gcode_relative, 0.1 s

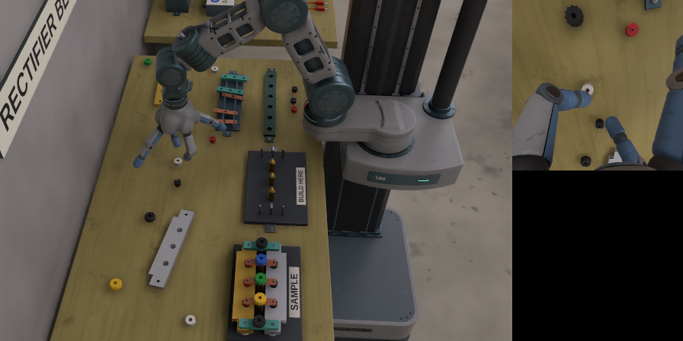R 123 -529 72, 0 1 -100, 82 58 1, 35, tips 0 -25 156, 123 0 139, 0 29 156, -123 0 139. Base. Camera 1127 -303 1122, -67 -2 -75, -5 100 1

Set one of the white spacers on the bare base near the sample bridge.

G91 G1 X-4.0 Y-4.0 Z-3.7 A0.0 B-0.1 C-1.4 S13.1
M100 (thumb) 0.0 9.3 -4.6
M100 (index) -3.1 0.0 2.9
M100 (middle) 0.0 -13.1 -7.1
M100 (ring) 3.1 0.0 2.9
